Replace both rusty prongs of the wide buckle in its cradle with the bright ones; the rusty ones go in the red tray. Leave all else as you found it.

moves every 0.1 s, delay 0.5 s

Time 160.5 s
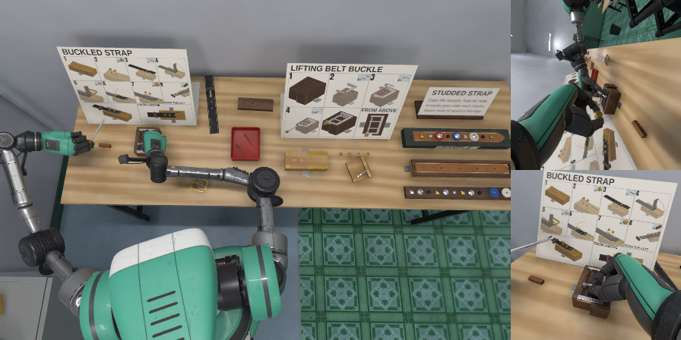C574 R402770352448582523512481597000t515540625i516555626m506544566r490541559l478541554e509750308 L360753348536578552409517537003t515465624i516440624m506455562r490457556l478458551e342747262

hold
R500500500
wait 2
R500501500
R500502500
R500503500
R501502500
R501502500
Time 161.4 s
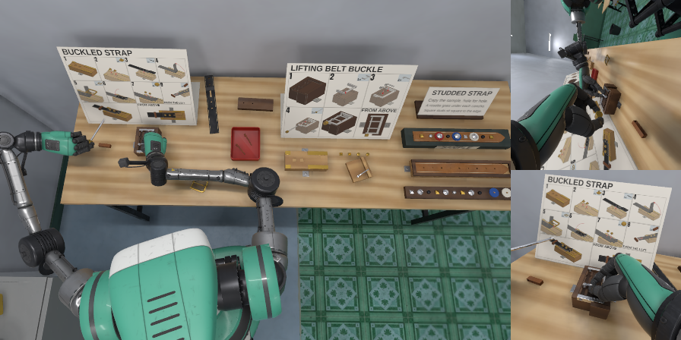C574 R402770352448582524512479597000t515540625i516555626m506544566r490541559l478541554e509750308 L360753348536578552409517537003t515465624i516440624m506455562r490457556l478458551e342747262

R500502500
hold
hold
hold
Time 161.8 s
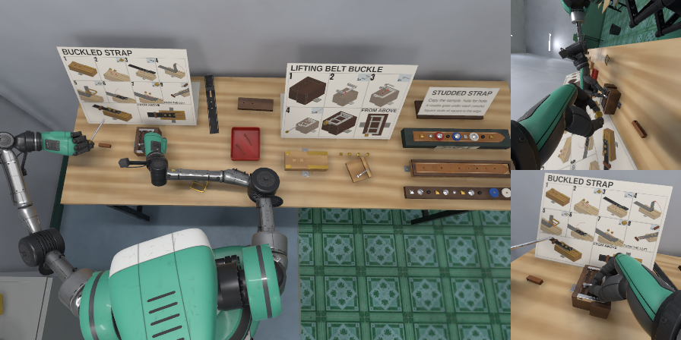C574 R402771352448582524512479597000t515540625i516555626m506544566r490541559l478541554e509751308 L360753348536578552409517537003t515465624i516440624m506455562r490457556l478458551e342747262

Rt501504499i501496499
Rt500499500i500499500
Ri500501500
Rt500498500i500501500
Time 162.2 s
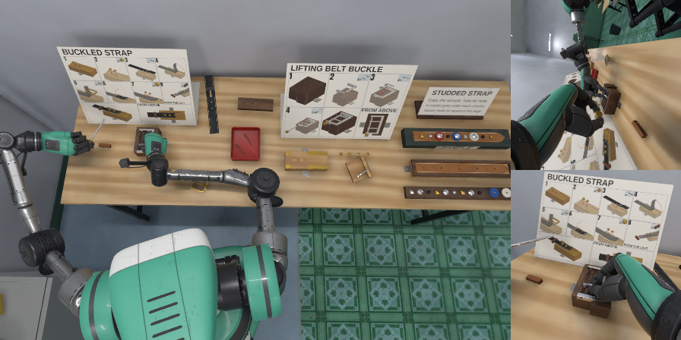C574 R402772352448582524512479597000t515540625i516555626m506544566r490541559l478541554e509751308 L360753348536578552409517537003t515465624i516440624m506455562r490457556l478458551e342747262

Rt500498500i500502500
Rt500497500i499503500
Rt500494499i499506499m500500502r500500502l500500502
Ri499504499m500498504
Rt501496500m500498504
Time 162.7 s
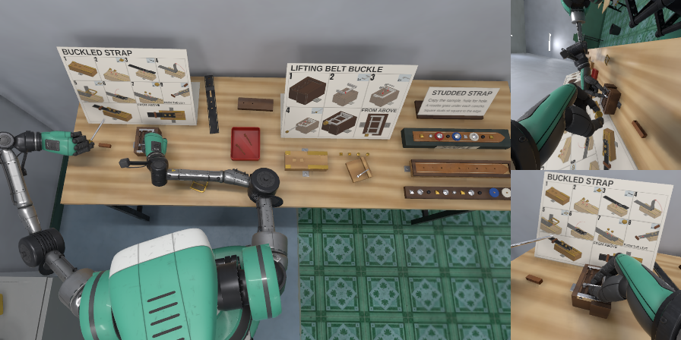C574 R402772352448582524512479597000t514538625i516557626m506544566r490541559l478541554e509751308 L360753348536578552409517537003t515465624i516440624m506455562r490457556l478458551e342747262

Ri500501500m500499504r500500502l500500502
R500494499t500496501e500495502
R500484499m500500502r500500502e499490503
R509478498m500501502r500500502l500500501e508489503
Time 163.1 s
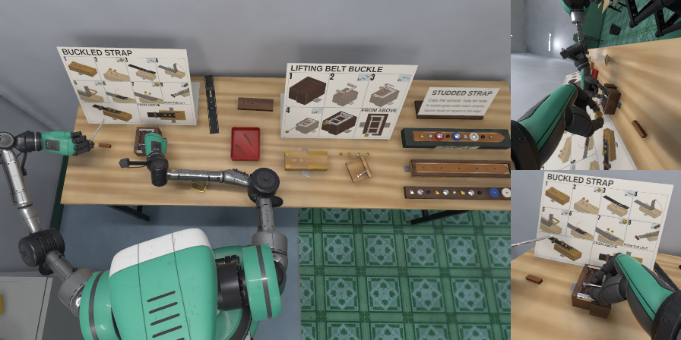C574 R402772352448582524512479597002t515535624i515561626m506543568r490541560l478541555e509751308 L360753348536578552409517537003t515465624i516440624m506455562r490457556l478458551e342747262

R524478496500498500500t501500500r500500502
R540485495499496499500t500501500r500500502
R550492495498495499500l501499501
R555498494498494499500r500499501e558498488
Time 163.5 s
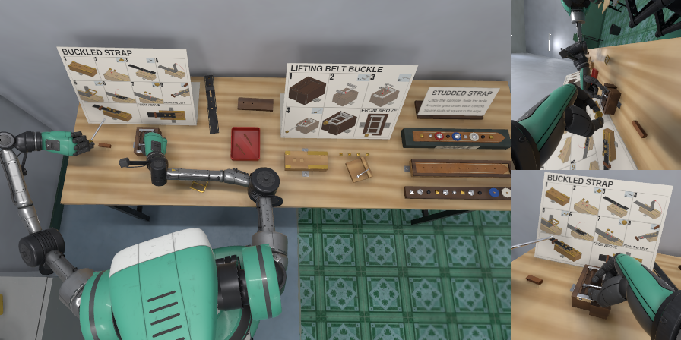C574 R402768352448582524512479597006t515531625i516562626m506542572r490541563l478541557e509749309 L360753348536578552409517537003t515465624i516440624m506455562r490457556l478458551e342747262

R556500493498494499500m500500501r500499501e560496483
R556499492498494499500l500499501e559495478
R556499492498494499500e557494473
R556499493498494499500e555491468 Lt501487495i502513495
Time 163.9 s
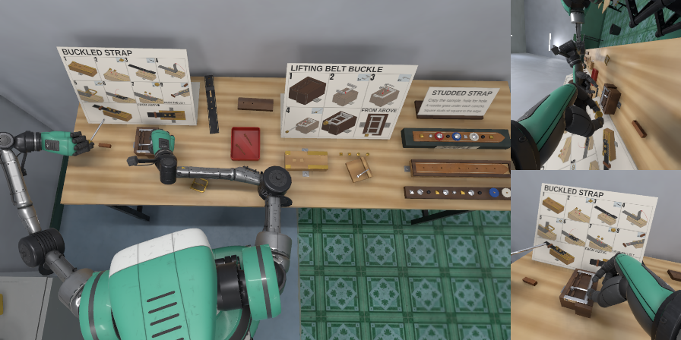C574 R416763351447582521508480598006t515532625i516562626m506543574r490541565l478541558e523747308 L360753348536578552409517537003t515465624i516440624m506455562r490457556l478458551e342747262

R556499493498494499500e552488463
R556499493498494499500e549486458
R556499492498494499500e545483454
R556499492498494499500e540481451
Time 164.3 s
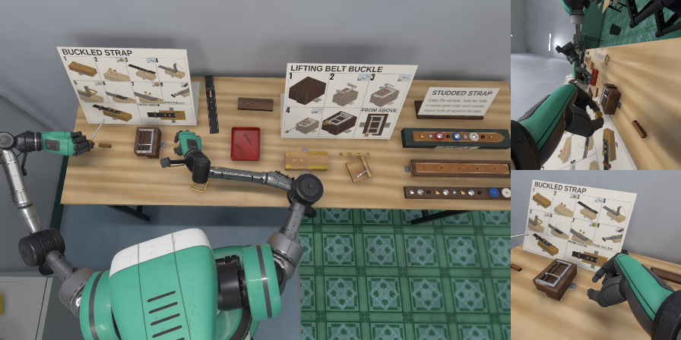C574 R439763347447583515499482598005t515532625i516562626m507543574r490540566l478539559e547746299 L360753348536578552409517537003t515465624i516440624m506455562r490457556l478458551e342747262

R556499493499494499500e534480449
R555499494499495499500
R555499493498495499500
R555499493498494499500
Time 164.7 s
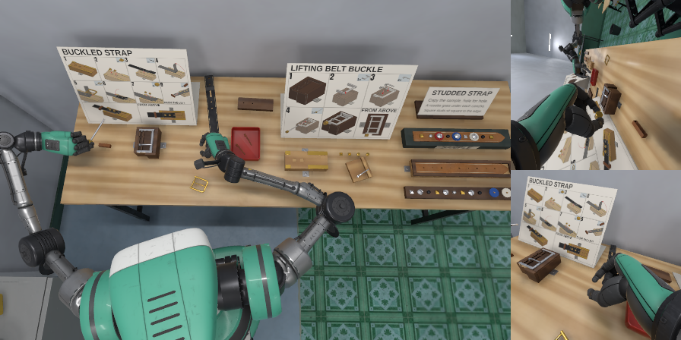C574 R462762344447585509491484598005t515532625i516562626m507543575r490540566l478539559e568740282 L360753348536578552409517537003t515466623i516440624m506455562r490457556l478458551e342747262

R556499493499494499500
R556499493499494498500
R555499493498494498500
R555499493498494499500
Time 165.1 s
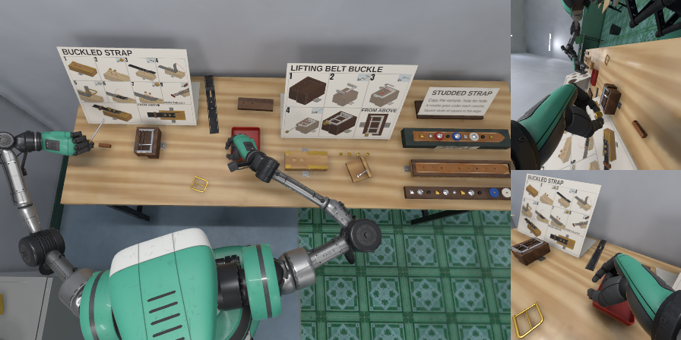C574 R484762341448586504484486598005t515532625i516562626m507543575r490540566l478539559e580732261 L360753348536578552409517537003t515466623i516440624m506455562r490457556l478458551e342747262

R555499493499494499500
R555500492499494499500
R555500492499494498500e500502485
R555500492498494498500
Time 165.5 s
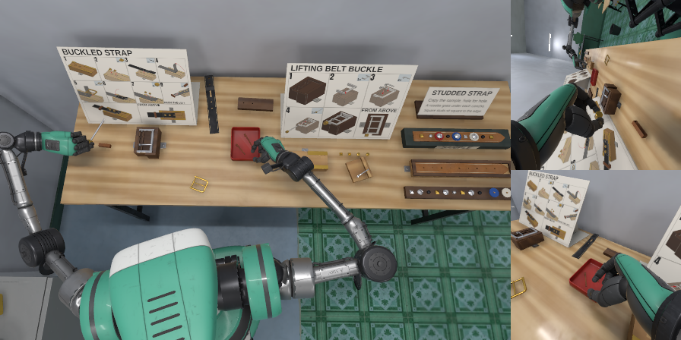C574 R507762338450587498475488596005t515532625i516562626m507543575r490540566l478539559e583724244 L360753348536578552409517537003t515466623i516440624m506455562r490457556l478458551e342747262

R554500493498494498500
R554502493499494499500
R554502493499494499500
R555502492499494498500
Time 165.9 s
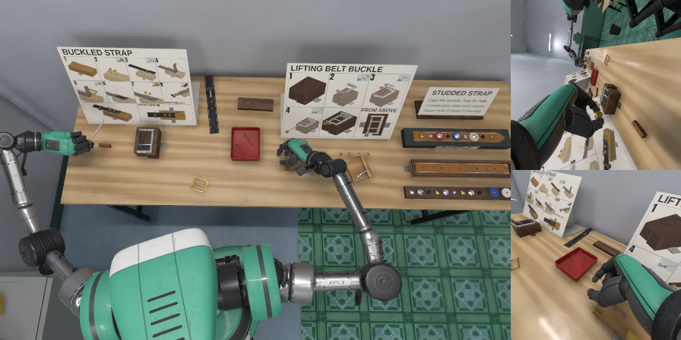C574 R530762335452587493468490594005t515532625i516562626m507543575r490540566l478539559e583723235 L360753348536578552409517537003t515466623i516440624m506455562r490457556l478458551e342747262

R555501492499494498500
R554501493499494498500
R554502493499494498500
R554502493499494498500
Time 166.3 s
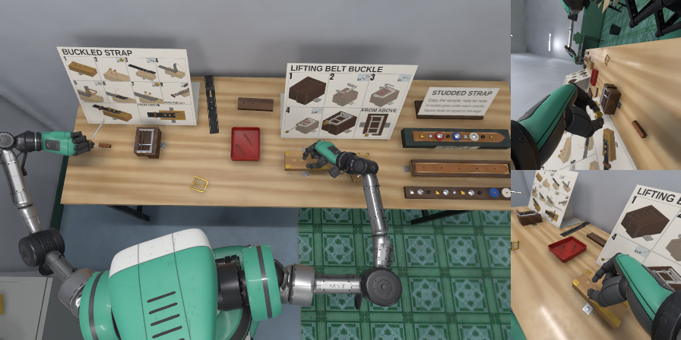C574 R556763332454588487459492591005t515532625i516562626m507543575r490540566l478539559e583724233 L360753348536578552409517537003t515466623i516440624m506455562r490457556l478458551e343746262

R555502493499495497500
R553502494499495497500
R549504494498495498500
R539509495498495498500
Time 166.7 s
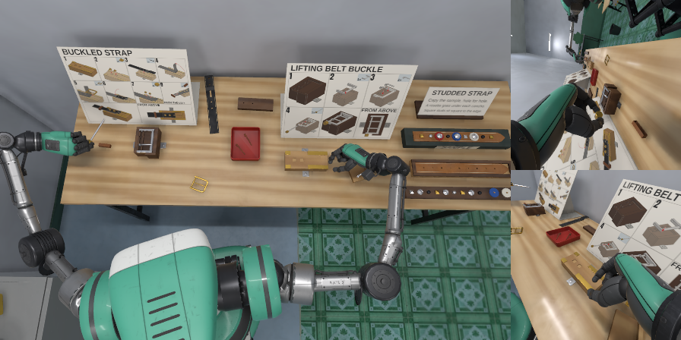C574 R579764329457589483452493587005t515532625i516562626m507543575r490540566l478539559e583725238 L360753348536578552409517537003t515466623i516440624m506455562r490457556l478458551e343746262

R522519497
R508521499
R502514500
hold
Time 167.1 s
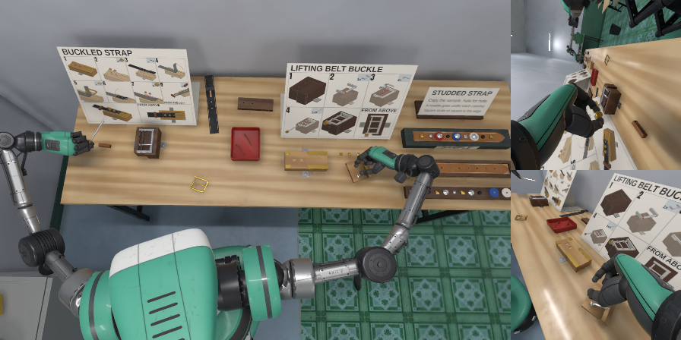C574 R598764326460590480446495584005t515532625i516562626m507543575r490540566l478539559e582728251 L360753348535578552409517537003t515466623i516440624m506455562r490457556l478458551e343746262

hold
hold
hold
R495505504499501500500
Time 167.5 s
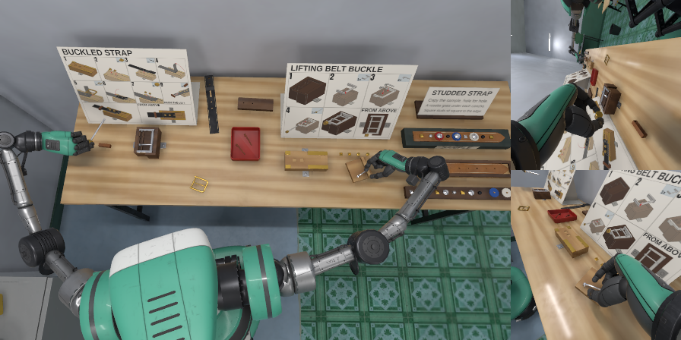C574 R604771325462590478444496583005t515532625i516562626m507543575r490540566l478539559e581730259 L360753348535578552409517537003t515466623i516440624m506455562r490457556l478458551e343746262

R492511507499501499500
R492514507499501499500
R496512504499501499500
R498511502
R500510501
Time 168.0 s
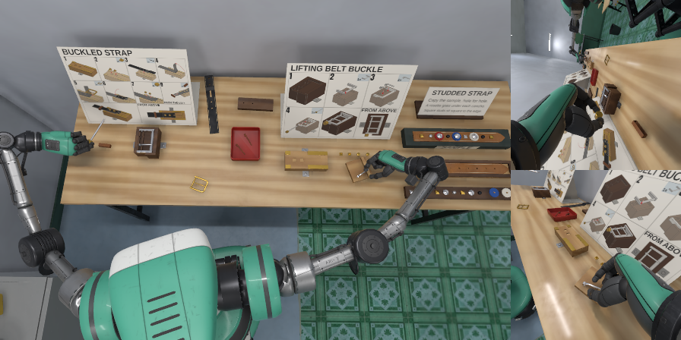C574 R604772326462590478444497583005t515532625i516562626m507543575r490540566l478539559e581730259 L360753348536578552409517537003t515466623i516440624m506455562r490457556l478458551e343746262

R500506500
hold
hold
Rt500504500i500497500
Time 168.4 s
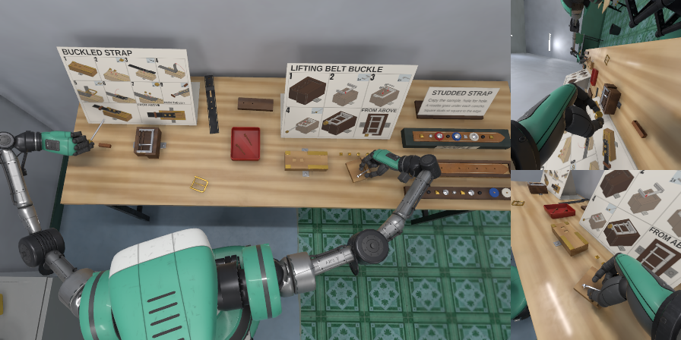C574 R601777328463590477446499584005t515532625i516562626m507543575r490540566l478539559e581731258 L360753348536578552409517537003t515466623i516440624m506455562r490457556l478458551e343746262

Rt500506500i500495500
Rt500506500i500495500
Rt500506500i501494500
Rt500506500i501494500
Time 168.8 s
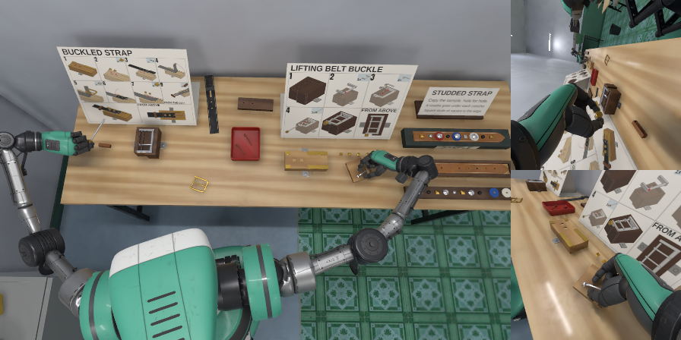C574 R601779328463590477445499584005t515532625i516562626m507543575r490540566l478539559e581731258 L360753348536578552409517537003t515466623i516440624m506455562r490457556l478458551e343746262

Rt500502500
Rt501506498i501495498m500500499
Rt501508497i501493497m500500497r500500497l501500497
Rt501510497
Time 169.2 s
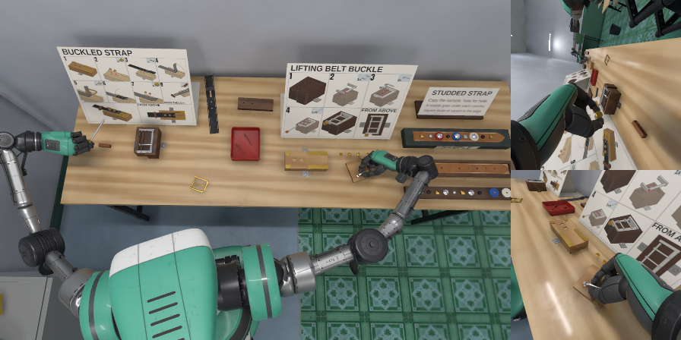C574 R601779328463590477445499584000t515538625i516557626m507543575r490540566l478539559e581731258 L360753348536578552409517537003t515466623i516440624m506455562r490457556l478458551e343746262

R500496500i501492498m500500497r500500497
R500491500m500500497r500500497l500501498
R500485499
R500483499m500500497r500501498l500501498
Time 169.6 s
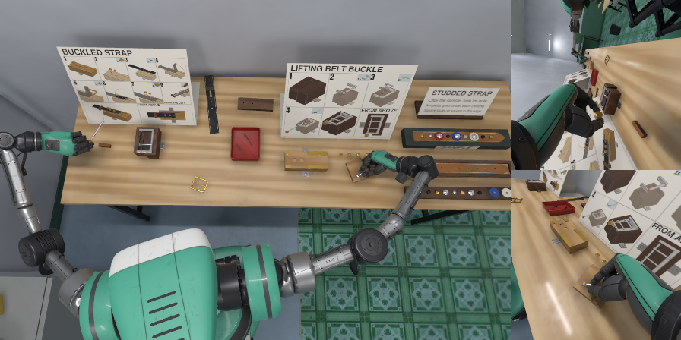C574 R601779328463590477446499584000t515540625i516555626m507543573r490540565l479539559e581731258 L360753348536578552409517537003t515466623i516440624m506455562r490457556l478458551e343746262

R500488500
hold
Rm500501498r499501499l500500499
hold
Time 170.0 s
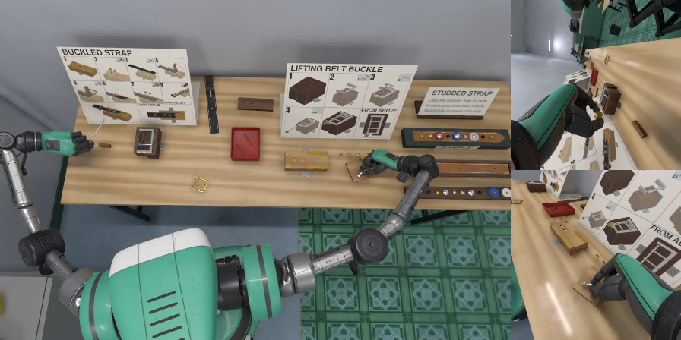C574 R601775328463590477445499584000t515540625i516555626m507543569r490540561l479540555e581731258 L360753348536578552409517537003t515466623i516440624m506455562r490457556l478458551e343746262

hold
R492485501500501500500
R482474503500502500500
R466477505501503500500
R452489507500505501500e506492466
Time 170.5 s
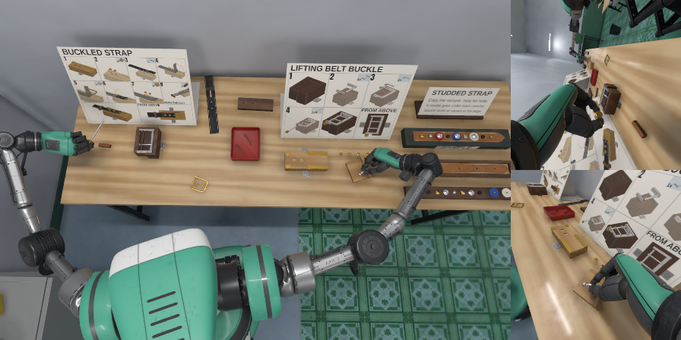C574 R601773328463590477446499584000t515540625i516555626m507544566r490542559l478541553e581730258 L360753348536578552409517537003t515466623i516440624m506455562r490457556l478458551e343746262

R444496508500506501500e504493468
R443497509501506501500e503496476
R443497509500506501500
R443496509501506502500
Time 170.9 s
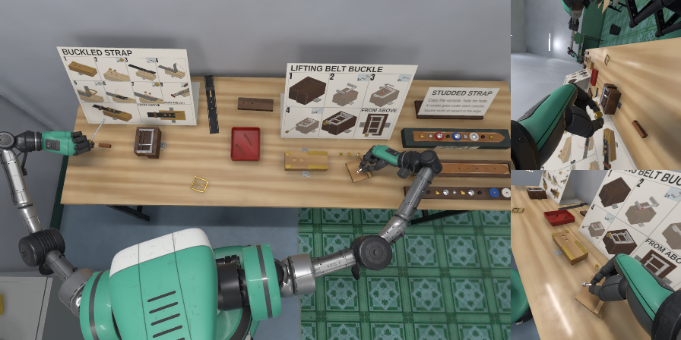C574 R594766330463590478447499585000t515540625i516555626m507544566r490542559l478540553e582728251 L360753348536578552409517537003t515466623i516440624m506455562r490457556l478458551e343746262

R444497509501506502500
R444497509500506501500
R443497510500506501500
R443497510501506501500
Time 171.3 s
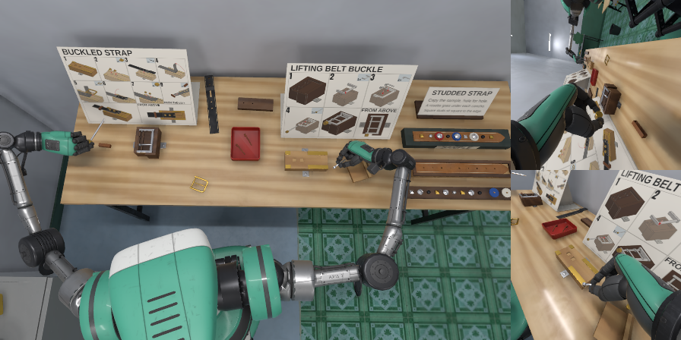C574 R571764333461590481454499589000t515540625i516555626m507544566r490542559l478540553e583726241 L360753348536578552409517537003t515466623i516440624m506455562r490457556l478458551e343746262

R443498509501506501500
R444498509501505501500
R443499509501505501500
R444500509500506501500
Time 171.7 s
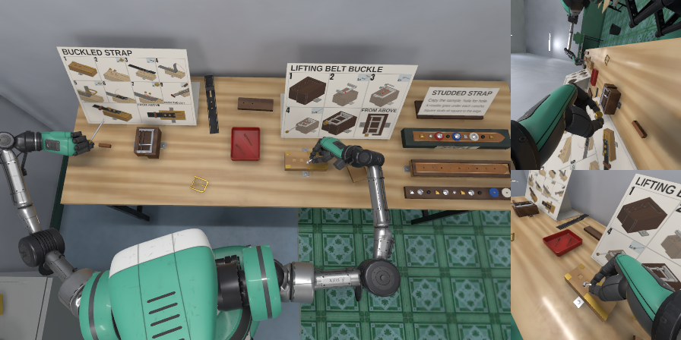C574 R547763337458590484462499592000t515540625i516555626m507544566r490542559l478540553e583725239 L360753348536578552409517537003t515466623i516440624m506455562r490457556l478458551e343746262

R444499509500506501500
R444499509501506501500
R443500509501506501500
R443500509500506500500
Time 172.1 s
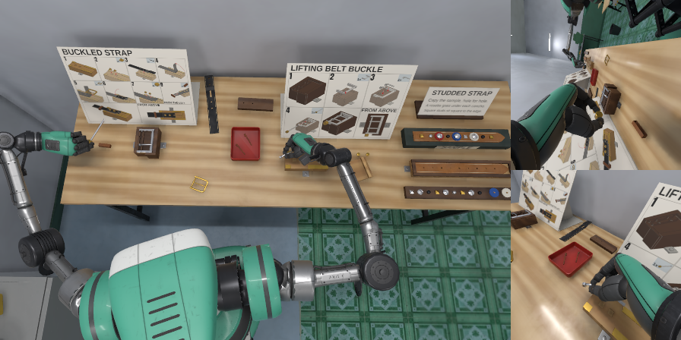C574 R524762341456589488469497595000t515540625i516555626m507544566r490542559l478540553e583725245 L360753348535578552409517537003t515466623i516440624m506455562r490457556l478458551e343746262

R443500509500506500500
R443499509501506501500e478512545
R444499509501506501500e474510545
R444499509501506500500e469509546
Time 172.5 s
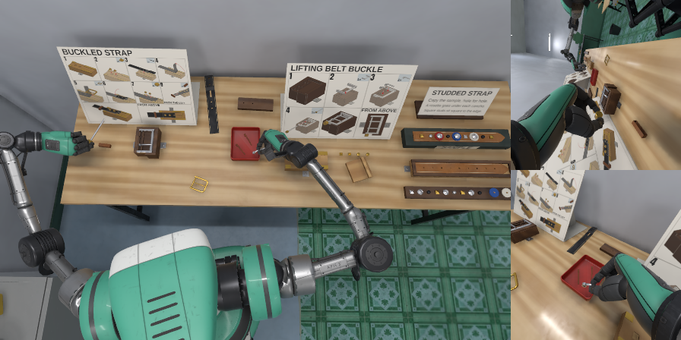C574 R500762345455589492477497597000t515540625i516555626m507544566r490542559l478540553e581730258 L360753348535578552409517537003t515466623i516440624m506455562r490457556l478458551e343746262

R444501509501506500500
R443501509501506501500
R443501509501506501500
R444502508501506500500
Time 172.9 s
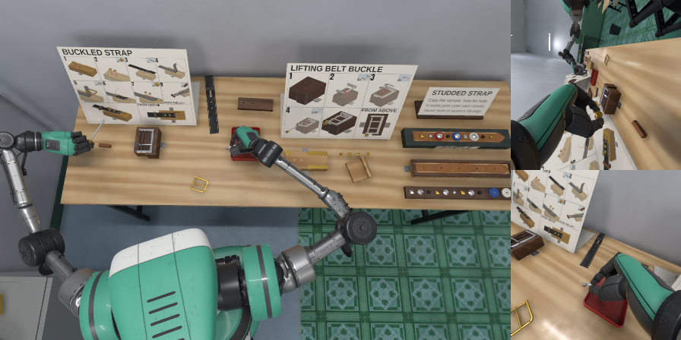C574 R477762349454588496484497599000t515540625i516555626m507544566r490542559l478540553e572735277 L360753348535578552409517537003t515466623i516440624m506455562r490457556l478458551e343746262

R444502508501506500500t502508498i501491497e450502532
R444502509501506501500e448499527
R444502509501506501500e446499523
R444501509501506500500e444499518
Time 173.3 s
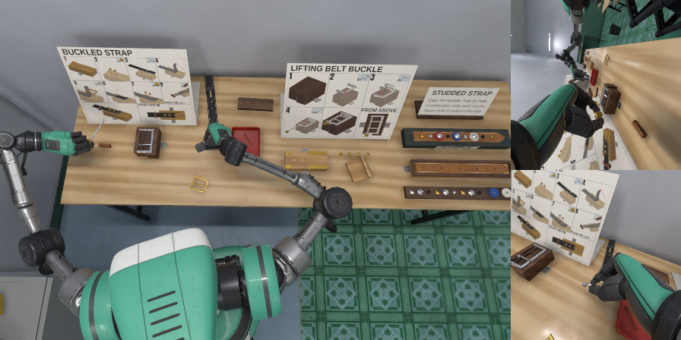C574 R453763353453588500493496600000t515540625i516555626m507544566r490542559l478540553e556740294 L360753348535578552409517537003t515466623i516440624m506455562r490457556l478458551e342747262

R444502509501506500500e442499514
R445502509501506501500e442498509
R451506508501505501500e448499504
R460509507501504500500e457500500
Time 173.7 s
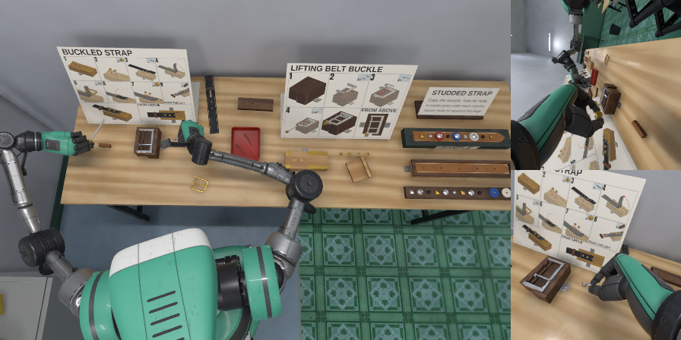C574 R430763356452588505501495600000t515540625i516554626m507544566r490542559l478540553e534740306 L360753348535578552409517537003t515466623i516440624m506455562r490457556l478458551e342746262

R478513504
R493515502
R501511501
hold
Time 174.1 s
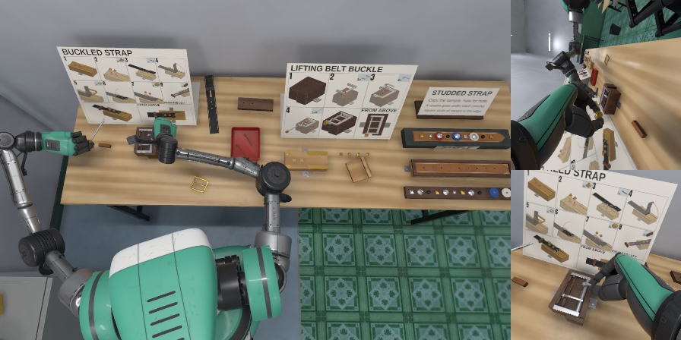C574 R407765360452588509508495600000t515540625i516554626m507544566r490542559l478540553e511739310 L360753348535578552409517537003t515466623i516440624m506455562r490457556l478458551e342747262

R501500500
hold
hold
hold
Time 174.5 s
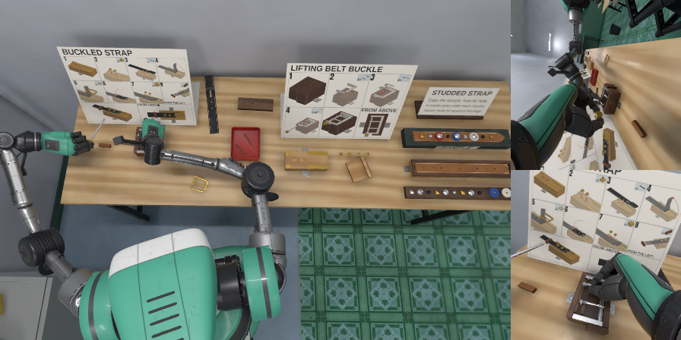C574 R401770361453588510510494599000t515540625i516554626m507544566r490542559l478540553e504741310 L360753348536578552409517537003t515466623i516440624m506455562r490457556l478458551e342747262

R503499500499499502500
R504499501498498502500
R504499501498498502500
hold
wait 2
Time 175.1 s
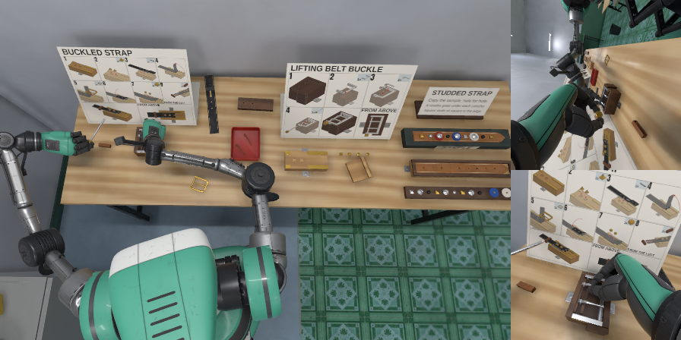C574 R401770361452587509510495599000t515540625i516554626m507544566r490542559l478540553e505741310 L360753348536578552409517537003t515466623i516440624m506455562r490457556l478458551e343746262

hold
hold
R500501500
hold
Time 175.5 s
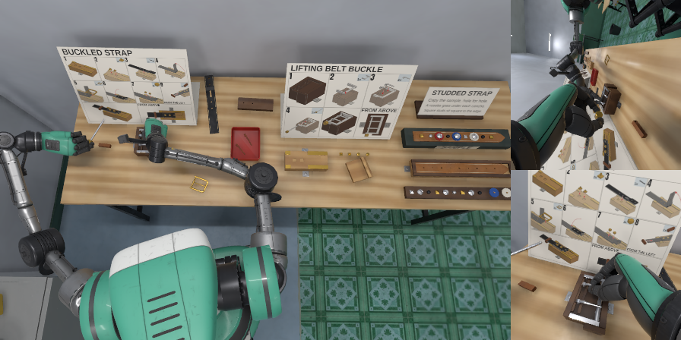C574 R402770361450586507508497600000t515540625i516554626m507544566r490542559l478540553e507742310 L360753348536578552409517537003t515466623i516440624m506455562r490457556l478458551e343746262

hold
hold
R500499499
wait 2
R500500499
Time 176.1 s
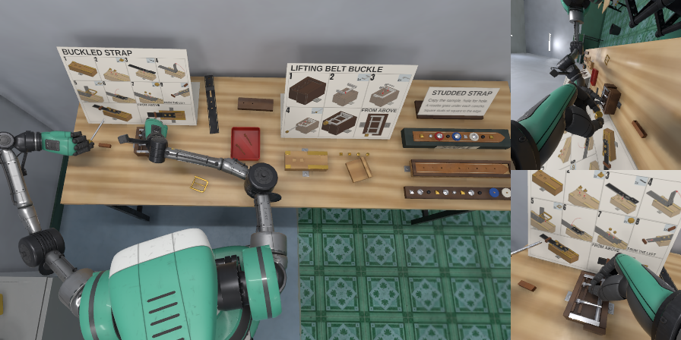C574 R402770361450586507508497600000t515540625i516554626m507544566r490542559l478540553e507742310 L360753348536578552409517537003t515466623i516440624m506455562r490457556l478458551e343746262

R500501499
R500503499
R500503500
R501503500
hold
R500503499
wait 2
